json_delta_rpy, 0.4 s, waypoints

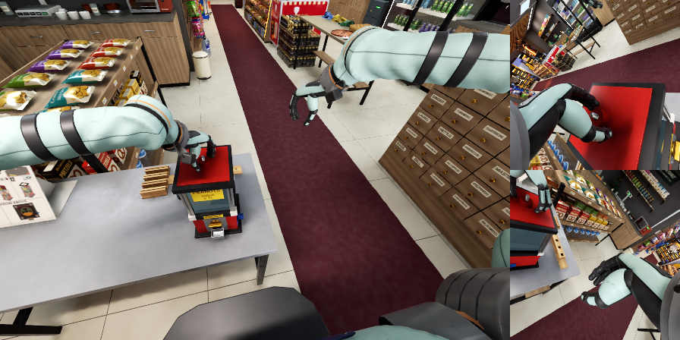R 508 -233 383, 0 0 -100, 87 49 0, 22, tips 13 22 104, 18 57 105, 4 57 105. L 478 38 305, 0 -1 -100, -80 60 0, 45, tips 13 -11 104, 18 -67 105, 3 -69 105. Base. Head -12 45. Camera 107 -18 672, 64 -15 -75, -21 -98 1

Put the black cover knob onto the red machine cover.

{"right": {"position": {"x": -0.1, "y": -0.2, "z": 0.0}, "thumb": {"thumb_x": 0.0, "thumb_y": 0.1, "thumb_z": 0.0}, "middle": {"middle_x": 0.1, "middle_y": 0.9, "middle_z": 0.0}}, "left": {"position": {"x": -0.3, "y": -0.6, "z": 7.0}, "thumb": {"thumb_x": 0.1, "thumb_y": 0.3, "thumb_z": 0.0}, "index": {"index_x": 0.0, "index_y": -0.1, "index_z": 0.0}, "middle": {"middle_x": 0.1, "middle_y": 0.8, "middle_z": -0.2}}, "base": {"forward": 0.0, "left": 0.1, "turn_left": 0.0}, "head": {"pan": 0.2, "tilt": 0.0}}
